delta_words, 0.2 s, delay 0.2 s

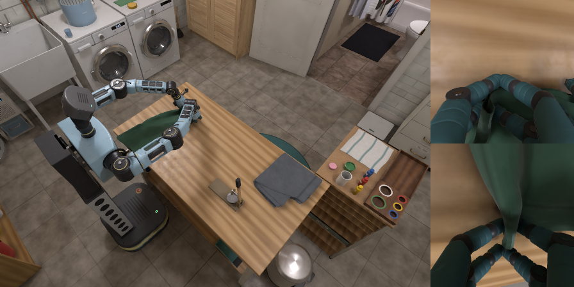R -124 1309 1111, 7 94 32, -71 -18 68, 3, tips 19 0 130, 19 19 130, -19 5 132, -19 -5 132. L -194 1305 1191, 33 94 7, 70 -19 -69, 0, tips 19 3 132, 19 -7 133, -19 -26 129, -19 -10 124. Base. Camera 1334, 0 82 57, 100 -1 0

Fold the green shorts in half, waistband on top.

R left 5 up 33 near 5 tipaway 4 tipright 4 close 3t499522485i500464480m500464472r500536472 L left 5 up 33 near 5 tipaway 4 tipright 4t500474483i500540469m500530488r500481484 B500500500
